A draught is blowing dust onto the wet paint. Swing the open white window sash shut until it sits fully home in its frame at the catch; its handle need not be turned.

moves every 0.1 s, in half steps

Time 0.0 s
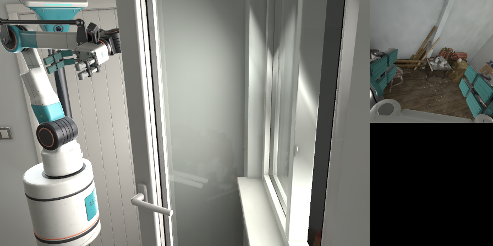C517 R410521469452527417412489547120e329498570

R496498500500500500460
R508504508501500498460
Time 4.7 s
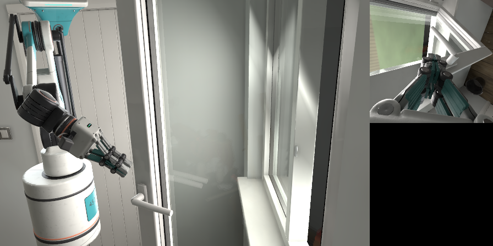C517 R457581427576565498436575516000e368497532

R512496507
R528496512
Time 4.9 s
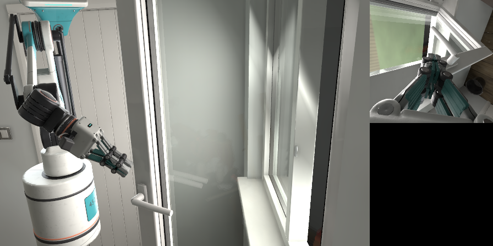C517 R458581427576565498436575516000e368497532

R530498517497498501500
R523498523
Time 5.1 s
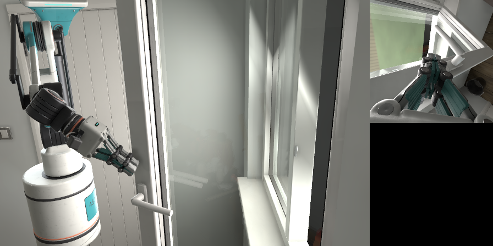C517 R462581429575566498435575515000e369497532

R517496531
R520496541
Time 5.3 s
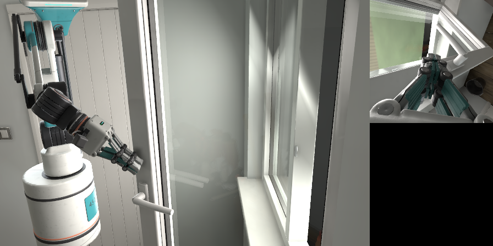C517 R463581430575566498435575514000e369497534

R530496554499502497500
R540496566
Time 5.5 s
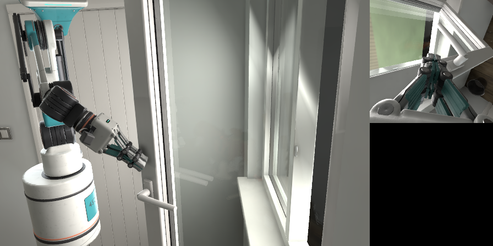C517 R467581436576565497436575515000e368496537

R551498575499502497500
R558498580499502497500
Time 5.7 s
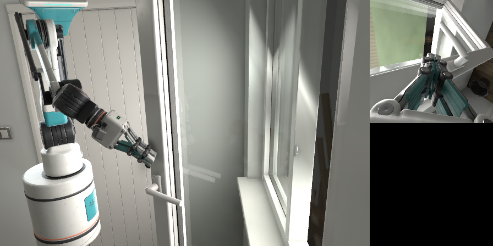C517 R471581442576565496436575515000e367495541

R562498580498502499500
R567496578499502497500
